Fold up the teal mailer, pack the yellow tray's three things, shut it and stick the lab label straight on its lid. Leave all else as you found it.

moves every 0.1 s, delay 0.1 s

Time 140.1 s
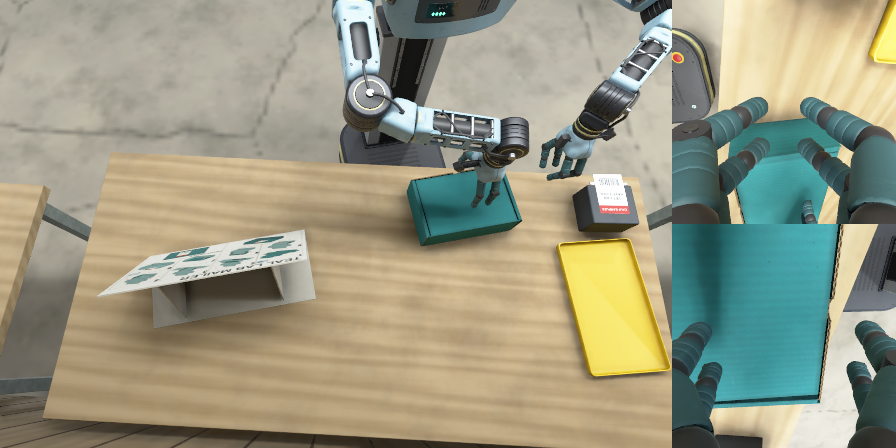C571 R588740363499600505482495598108t519438631i519562631m481562631r481438631e513677376 L637736369494597478519479404023t519520631i519480631m481480631r481520631e686678442

Le488538506
Le485540506
Le481543506
R499499501t500505500i500495500m500495500r500504500 L500500502499500500500e479543508
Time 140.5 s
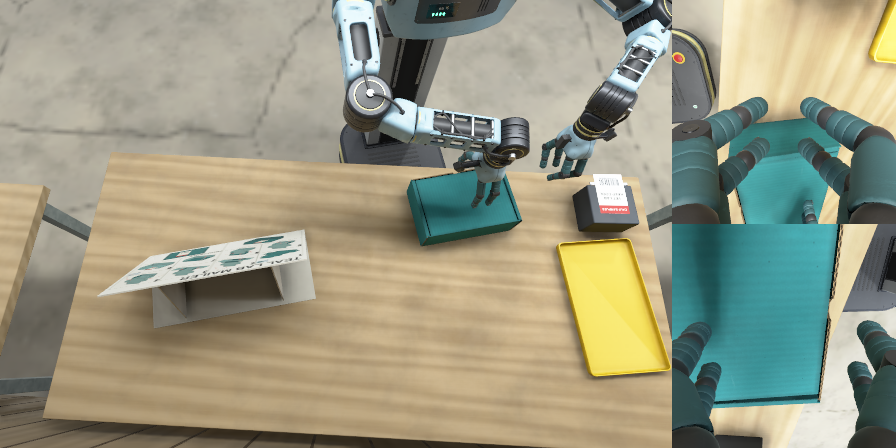C571 R588740363499600505482495598109t519438631i519563631m481562631r481438631e513677376 L637736369493597478519480404024t519520631i519480631m481480631r481520631e683688444

R498495500500501500500t500513500i500488500m500488500r500511500 L504501506495503501500
R497490499501502500500m500488500r500511500 L510501510489507502500
R494487497501507499500t500512500i500489500m500489500r500511500 L516501516482511503500
R491487494502511498500t500512500i500489500m500489500r500511500 L521500520477515504500
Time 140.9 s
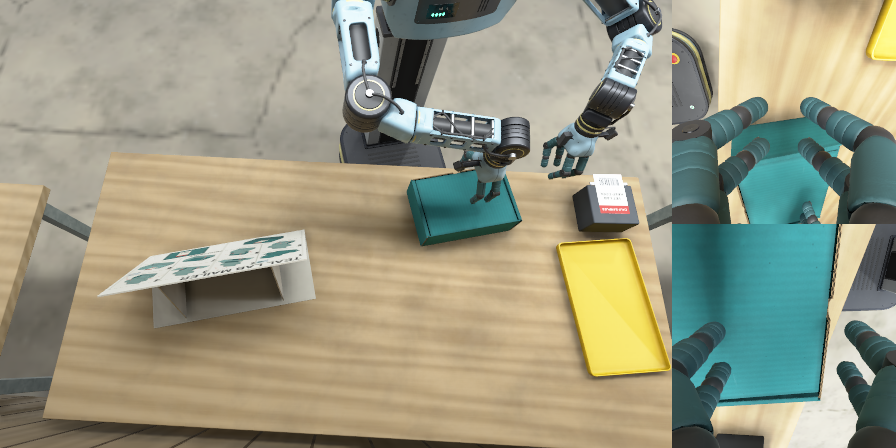C571 R587739362499600505482495598089t519448631i519554631m481553631r481446632e513676375 L638736369492596475517476404024t519520631i519480631m481480631r481520631e679698449

R487490491503517497500t500512500i500489500m500488500r500511500 L524500523475517504500
R484491489504520497500t500512500i500489500m500489500r500511500 L523499523474519504500
R481493487505524497500t500512500i500489500m500489500r500511500 L522499522472521504500e517361520
R477493484506529496500t500512500i500489500m500488500r500511500 L524499523469523505500e501365496
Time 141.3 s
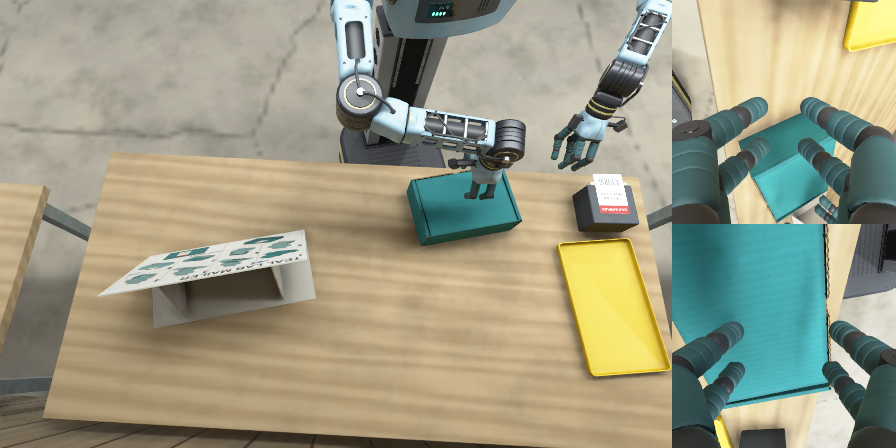C571 R584735360503600508500492600059t519464631i519540631m481539631r481460632e509676375 L647737376482585451502451413024t519520631i519480631m481480631r481520631e689679469

R474494481507535495500t500512500i500488500m500488500r500511500 L530498526467524507500e490397487
R471494479508540494500t500512500i500488500m500488500r500512500 L538498531466524508500e489438489
R470494479509544494500t500512500i500487500m500487500r500513500 L542497533467524507500
R468495478509546494500t500512500i500487500m500487500r500513500 L543498533468523506500
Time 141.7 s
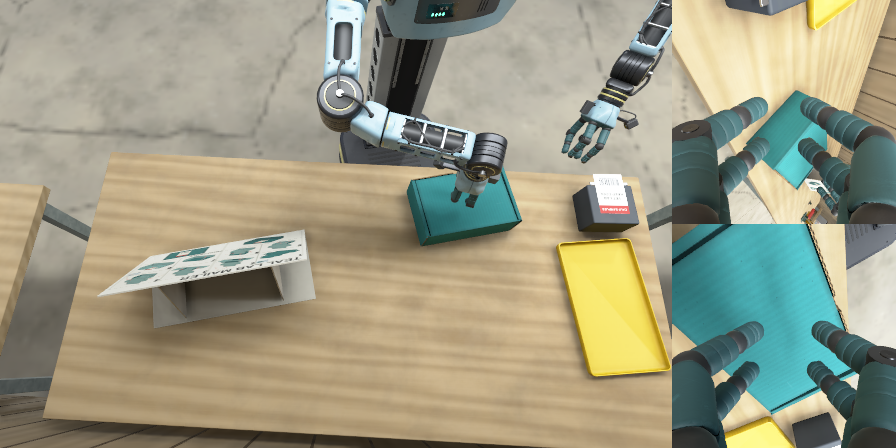C571 R577733354512598513534483592031t519479631i519527632m481526631r481473632e501677376 L655736382462563432487424436024t519520631i519480631m481480631r481520631e689645468

R468496478509546494500t500505500i500487500m500487500r500514500e464502508 L544500531471521506500
R468496478509545494500t500504500i500493500m500494500r500507500 L543501528475518505500
R469497479509543494500i500494499m500495499r500506499 L543502525480515504500
R471497480508540495500t500506498i500493497m500494497r500507497 L542502521485511503500
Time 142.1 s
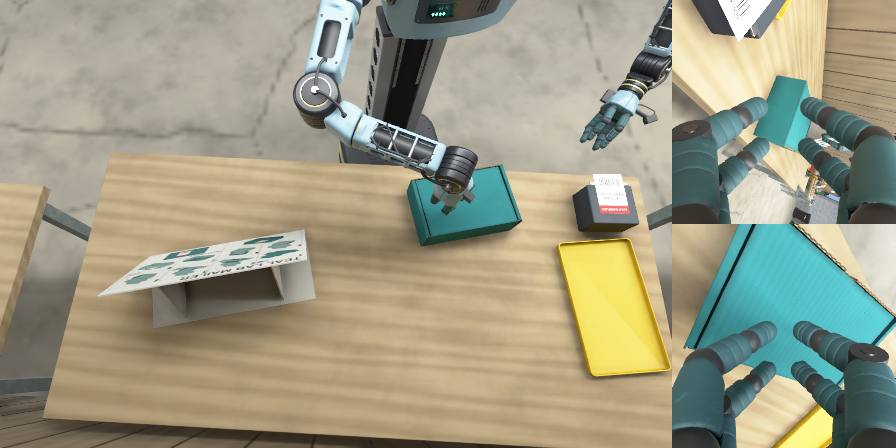C571 R568732347525596513572472564010t519488631i519514632m481513632r481486632e489678378 L668735390444539427481408466024t519520631i519480631m481480631r481520631e689646467

R474497483507536495500t500501500i500497500m500498500r500503500 L543505515490507502500
R477497485506531496500i500499500r500501500 L548512505494504501500
R481498488505525497500m500501501 L551522496
R486499491503518498500 L551531489
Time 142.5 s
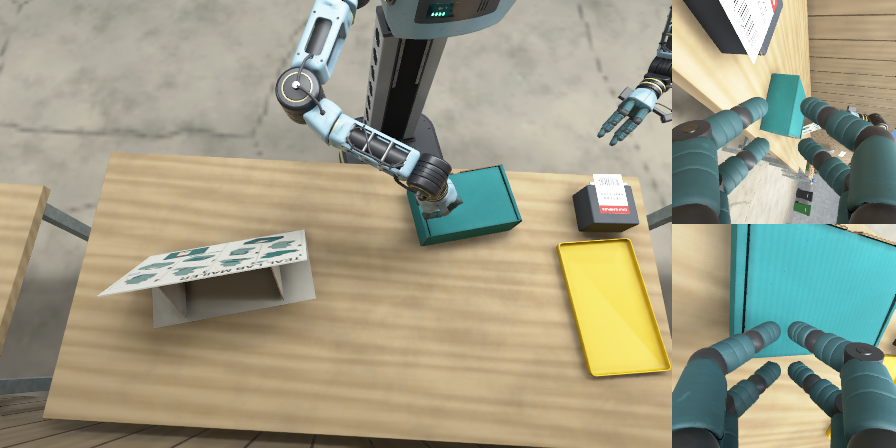C571 R561731342533594510587465534004t519490631i519511631m481511631r481489631e480679381 L680736395437530428481405478024t519520631i519480631m481480631r481520631e691656470

R491499494502512498500 L542535485
R494500497 L525532484
R496500499 L507526483501498500500
L494519482
